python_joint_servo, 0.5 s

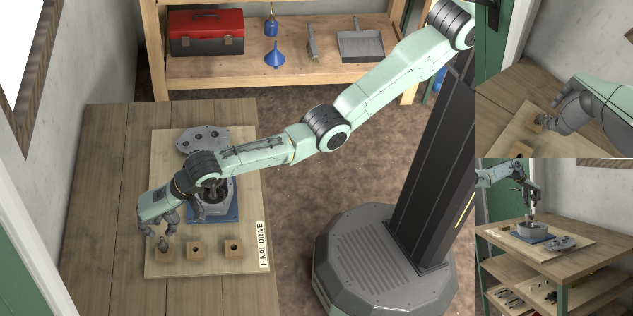R joints -4 53 48 -15 -67 25, 890 31 128, 0 0 -100, 94 -33 0, 12, tips 20 34 149, 21 78 150, 8 53 90, -14 49 80. Torso joints 689. Camera 1005 838 1371, -24 -59 -77, -93 38 0
arm.servo_j([-0.077, 0.928, 0.833, -0.262, -1.172, 0.442])
arm.gripper.move(0.012)
arm.move_thumb(0.020, 0.034, 0.149)
arm.move_index(0.021, 0.078, 0.150)
arm.move_middle(0.008, 0.053, 0.090)
arm.move_ring(-0.014, 0.049, 0.080)
torso.move(0.689)

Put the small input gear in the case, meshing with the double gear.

arm.servo_j([-0.076, 0.918, 0.760, -0.272, -1.091, 0.466])
arm.gripper.move(0.000)
arm.move_thumb(0.020, 0.042, 0.149)
arm.move_index(0.022, 0.068, 0.150)
arm.move_middle(0.008, 0.052, 0.089)
arm.move_ring(-0.014, 0.049, 0.079)
